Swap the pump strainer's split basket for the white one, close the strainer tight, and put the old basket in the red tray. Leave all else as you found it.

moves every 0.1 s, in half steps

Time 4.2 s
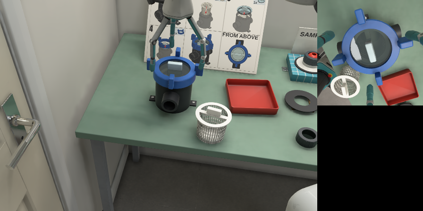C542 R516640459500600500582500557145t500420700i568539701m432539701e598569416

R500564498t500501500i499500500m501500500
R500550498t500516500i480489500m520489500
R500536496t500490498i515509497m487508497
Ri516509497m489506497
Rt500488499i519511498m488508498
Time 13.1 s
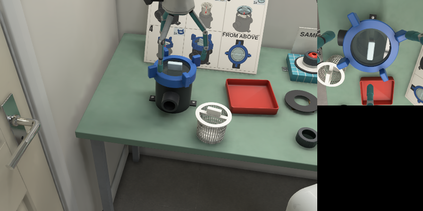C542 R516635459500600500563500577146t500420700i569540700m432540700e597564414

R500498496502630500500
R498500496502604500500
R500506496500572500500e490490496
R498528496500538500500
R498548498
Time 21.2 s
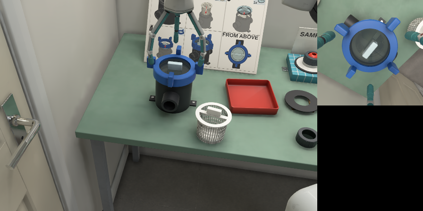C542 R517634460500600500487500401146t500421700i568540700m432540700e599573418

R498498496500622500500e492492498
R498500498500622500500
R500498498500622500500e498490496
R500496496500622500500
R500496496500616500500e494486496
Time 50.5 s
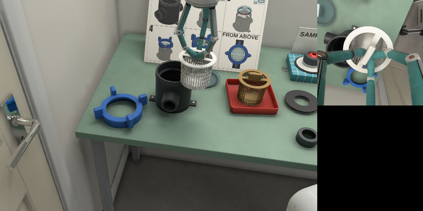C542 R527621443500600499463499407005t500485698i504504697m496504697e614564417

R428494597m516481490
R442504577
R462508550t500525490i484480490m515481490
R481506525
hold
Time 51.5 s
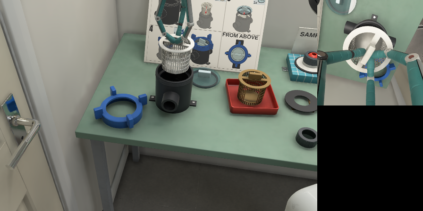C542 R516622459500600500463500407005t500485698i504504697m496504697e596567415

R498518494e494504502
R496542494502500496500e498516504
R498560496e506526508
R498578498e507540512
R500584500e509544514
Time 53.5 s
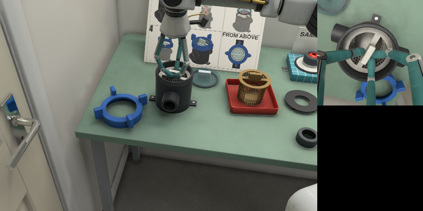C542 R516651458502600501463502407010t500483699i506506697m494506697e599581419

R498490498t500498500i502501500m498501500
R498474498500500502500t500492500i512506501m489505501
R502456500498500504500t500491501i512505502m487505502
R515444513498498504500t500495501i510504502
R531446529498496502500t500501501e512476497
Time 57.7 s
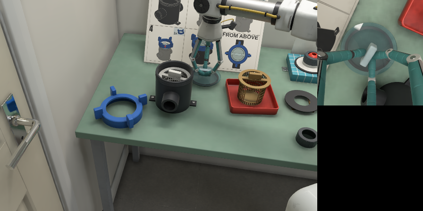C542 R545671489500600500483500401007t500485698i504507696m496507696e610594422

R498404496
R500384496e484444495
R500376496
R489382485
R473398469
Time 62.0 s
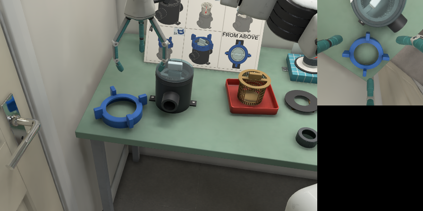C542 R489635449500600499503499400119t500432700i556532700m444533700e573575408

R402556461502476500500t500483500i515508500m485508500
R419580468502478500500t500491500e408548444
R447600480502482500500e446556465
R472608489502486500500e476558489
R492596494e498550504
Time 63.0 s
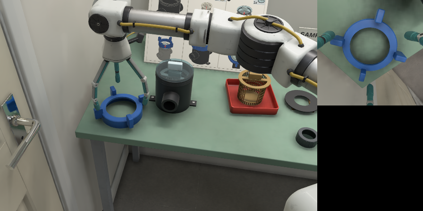C542 R475662444500600500518500402145t500420700i568539700m432539700e558589401

hold
hold
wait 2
R502498496
hold
hold
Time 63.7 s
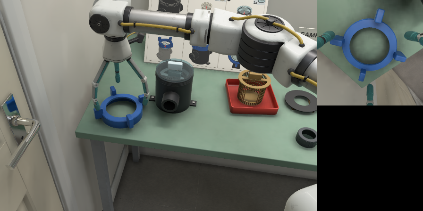C542 R475662444500600500518500402145t500420700i568539700m432539700e558590401

hold
R502516498
R500534498500498500500
R500554498
R500560498
R500556496
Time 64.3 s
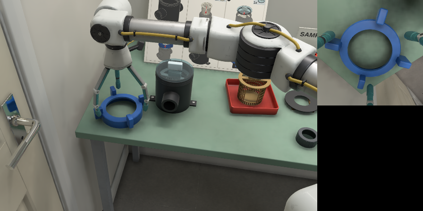C542 R475670444500600500519500402145t500420700i568539700m432539700e558594401

R502542496
R502524496
hold
hold
hold
R500498496t500501500i499499500m502499500
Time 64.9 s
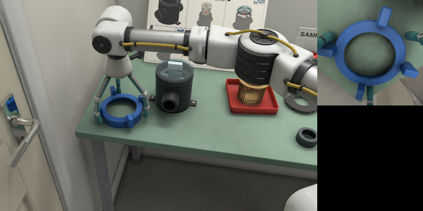C542 R476676444500600500519500402145t500420700i568539700m432539700e558597401

Rt500507500i494497500m507496500
Rt500511500i491495500m510494500
Rt500511500i491495500m510494500
Rt500511500i491495500m510495500
Rt500508501i489494501m512493501
Rt500526500i465479499m535479499
Rt500544497i442466491m557466491
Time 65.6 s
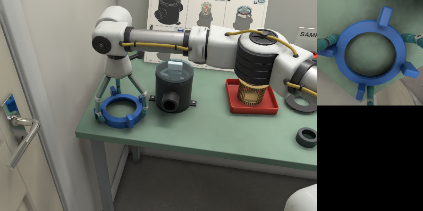C542 R475676444500600500519500402126t500430700i561535700m440535700e558597401

R502494496t500550495i436464488m563463487
R502474496
R500448496i437462487m563462487
R500414498t500547495e490454490
R502388496
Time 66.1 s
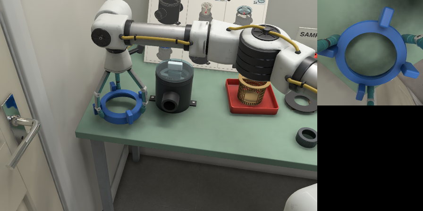C542 R475669444500600500519500402124t500433699i560536700m441535700e558594401

R502374496500496500500
R506370496500490500500
R522376503500476498500
R542384510500462498500e524444505
R569404521500450500500e562448535
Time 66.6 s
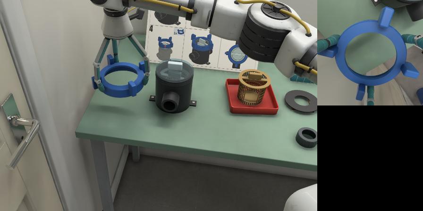C542 R478643445500600500531500405124t500433699i560536700m441535700e559580400

R591424530500444500500e590456550
R604448537500442500500
R610464537500444500500
R612476539500444500500
R614484539498444500500e602502543
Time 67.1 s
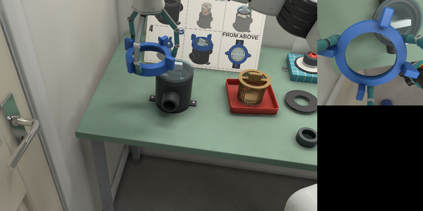C542 R499632453500600501567501426124t500433699i560536700m441535700e582574413

R604500537498450498500e591508532
R589518530498458498500e577514526
R555536517500474498500
R526544507i437463487m563462487
R506534498500496500500
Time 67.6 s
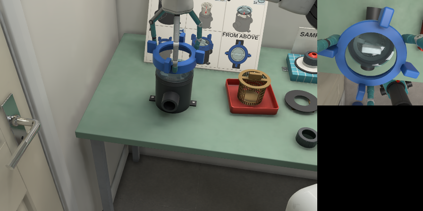C542 R516636460500600500584500447124t500433699i560536700m441536700e598577418

hold
hold
hold
hold
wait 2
R496496498
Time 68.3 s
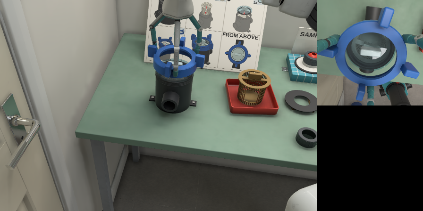C542 R516639460500600500585500447124t500433699i560536700m441536700e598578419

hold
hold
hold
hold
R500508496500500498500
R502520496
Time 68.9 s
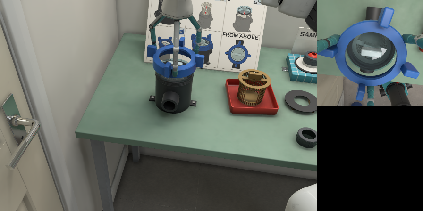C542 R516639460500600500585500447124t500433699i560536700m441536700e598578419

R500532496
R500536498500500498500
R500530498t500547496i436463487m563463487
R500522496
R500512496
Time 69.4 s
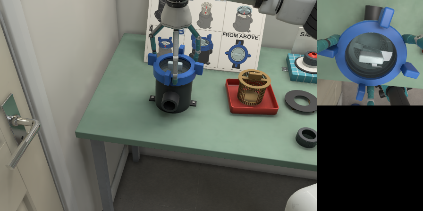C542 R516646460501600500585499447124t500433699i560536700m441536700e598582419

R500504496
hold
hold
R500498496500516500500
R500498496500534500500e494496500
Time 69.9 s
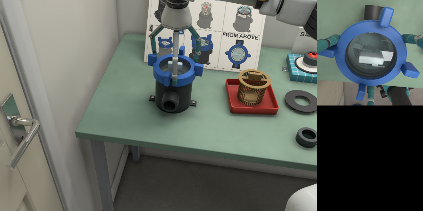C542 R516647460501600499582499443124t500433699i560536700m441536700e598583420

R500498498500560500500
R500498498500582498500
R502498498500604500500e496494500
R502498498500618500500
R502498496500626500500
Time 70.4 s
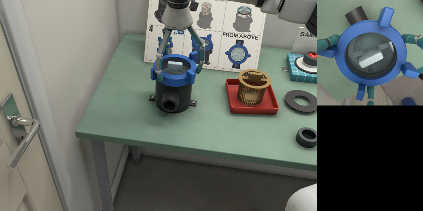C542 R516647460500600499528499404124t500433699i560536700m441536700e599581419

R502498496500628498500e500494498
R502498496500630500500i436465487
R502498494500630500500e504488498
R502498494500630500500
R502498494498630500500
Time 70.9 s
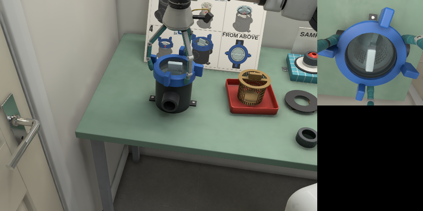C542 R517647460499600500438499422124t500433699i559537700m440535699e600579419

R500498494498630500500i437463487m563464487e498490498
R500498492500630500500
R500498492500630500500
R500498492500630500500e498488498
R498498492500630502500e498488498
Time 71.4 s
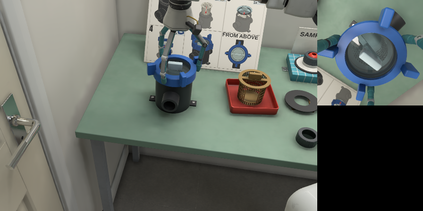C542 R517647460499600500400499506124t500433699i559537700m441536699e601576419

R498498492500630500500e496486496
R496498492500630502500e498486496
R496498494500630502500e494486496
R496498494500630502500
R496498494500630500500
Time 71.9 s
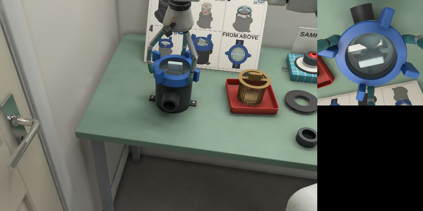C542 R517647459499600501448499585124t500433699i560536700m441536699e601572418

R496498494500630500500e488484493
R496498496500630500500
R496498496502630500500i437464488m563463487
R496498496502630500500e486482491
R496498498502630500500
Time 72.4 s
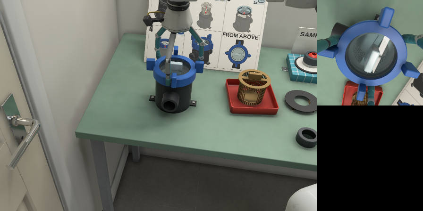C542 R516647459501600501540499592125t500433699i560536700m442537699e599569416

R496498498500630500500
R496498498500630500500e484486491
R498498498502628500500i436465488m563462487
R498498498502614500500
R498498498502596500500e486488493
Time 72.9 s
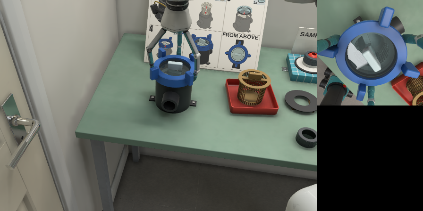C542 R516648459501600500597499524124t500433699i560536700m441536699e596565414

R498498498500562500500
Ri435465487
Ri436466488
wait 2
Rt500524500i466482499m533480499
R500496496t500499500i500499500m500500501
R500494496i501500500m499500500
Rt500499500i501500500m499501500
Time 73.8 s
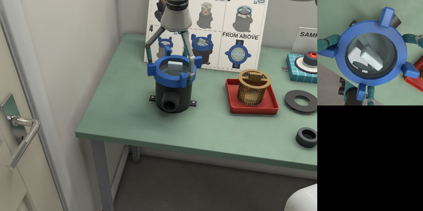C542 R516648459501600500600499505129t500431699i562537699m439537700e595563414

R498492498t500499500i501501500m499501500
R500488498t500498500i501501500m498501500
R500472496t500490500i507504500m493503500
R504452496500500502500t500490500i508503500m493503500
R502438496i505502500m495501500
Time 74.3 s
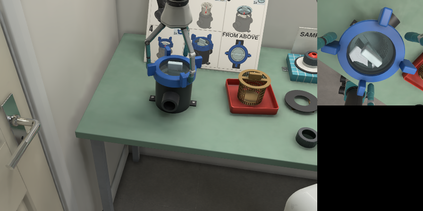C542 R516644459501600500600499505145t500422699i569541700m433540700e596562413

R502434498500494502500i500499500
R500452498500456500500t500500501e494492496
R500474498500414500500e498508504
R498490496500382500500t500501500e500518508
R500496498500370500500
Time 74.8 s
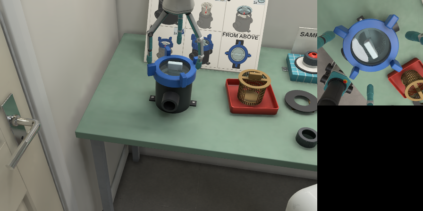C542 R516635459500600500590500543146t500420700i569540700m431540700e597560413

R500498498500366500500
R500498496500364500500e503530514
R498498496502364500500
R498498496502364500500e498526510
R498498498500364500500
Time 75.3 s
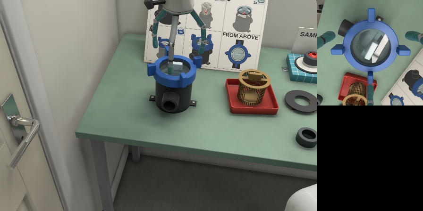C542 R516635459500600500512500599146t500421699i569540700m431540700e598565415

R500496498500366500500e498520506
R500500498500366498500
R498498498500366500500
R498498496500364500500e498522506
R500498496500364500500
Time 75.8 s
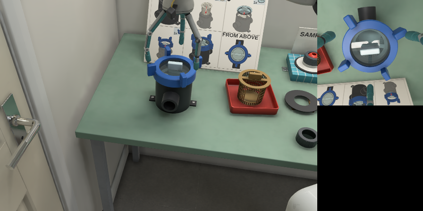C542 R516635459500600500423500564146t500421699i569540700m431540700e598570417

R500498496500364500500e498516504
R498496496500366500500
R498498498502366500500
R498498498502366500500e496518504
R500498498502366500500
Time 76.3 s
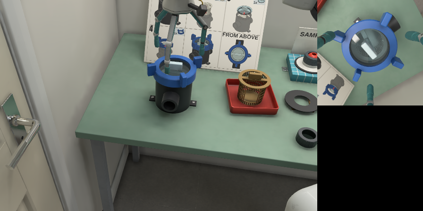C542 R516635459500600500405500470146t500421699i569540700m431540700e599573418

R500496496500364498500e494508500
R500498496500364498500
R498498498500364500500
R498498498500366500500e496514502
R498498496500366500500
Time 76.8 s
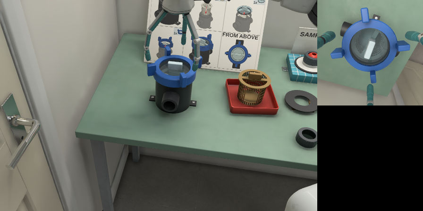C542 R516635459500600500475500403146t500421699i569540700m431540700e598576418

R500498496502366500500
R498498496500364500500e494514502
R500498498500364500500
R498498498500370500500
R498500496502396500500e498508502
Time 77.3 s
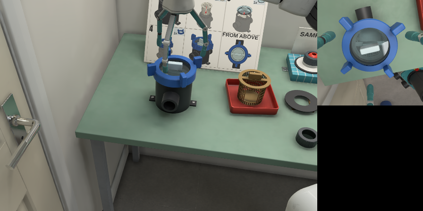C542 R516635459500600500567500426146t500421699i569540700m431540700e598578419

R500508496502428500500
R500528496500462500500
R500548498500484500500
R498558498
R498552498
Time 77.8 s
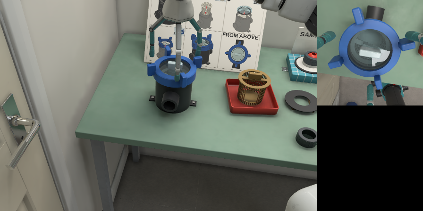C542 R516642459500600500588500452146t500421699i569540700m431540700e599582420

R500536496
R500522496
hold
R498504498
hold
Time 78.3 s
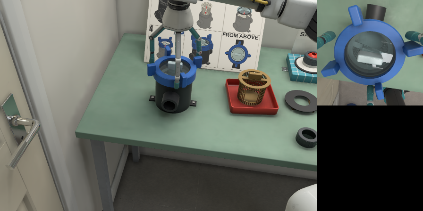C542 R516647459500600500588500452146t500421699i569540700m431540700e600585420

hold
hold
Rt500503500i498498500m501499500
Rt500509500i493496500m506496500
Rt500513500i490494500m509494500
Rt500513500i490494500m510494500
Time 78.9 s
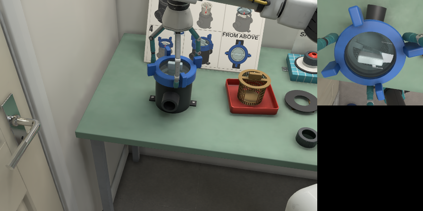C542 R516648459500600500588500452131t500429699i562536700m437536700e600585420

Rt500500501i498499500m510495500
Rt500510501i489493501m510494501
R500496496t500530500i465479499m533481499
Rt500549495i442466491m555469492
R500496496500504500500t500553493i436462487m562465488
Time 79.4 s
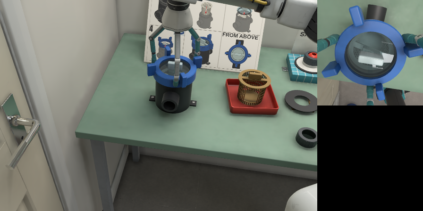C542 R516648459500600500588500452125t500432699i561536699m441534700e600585420

R502496496500526500500i436461487m562464488e496494500
R502496496500556500500
R502498496500590500500m560464488
R502498496500616500500e496498500
R502498496500630500500
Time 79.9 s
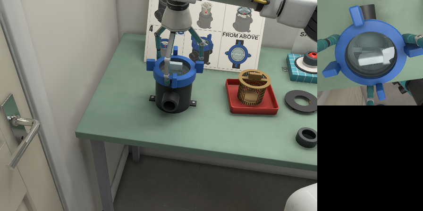C542 R516648460500600500559500419125t500432699i561536699m441534700e600584420

R502498496500636500500e500492498
R502498494500638500500
R502498494500638500500
R502498494500638500500e496494500
R500498494500638500500i438461487m562466488
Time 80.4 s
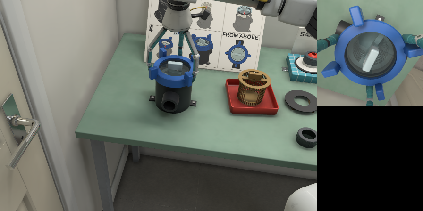C542 R516648460500600500463500407124t500432699i560536699m441533700e600583420

R500498494500638500500
R500498492500638500500e494492500
R500498492500638500500e498488498
R498498492500638500500i438459487
R498498492500636500500
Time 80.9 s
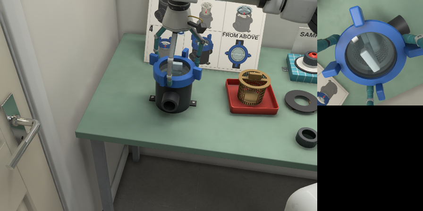C542 R517648460500600500402500482124t500433699i560536699m441534700e600580420

R498498492500636500500e496492498
R496498492500636500500e492490498
R496498494500638500500e490490498
R496498494500638500500
R496498494500638500500
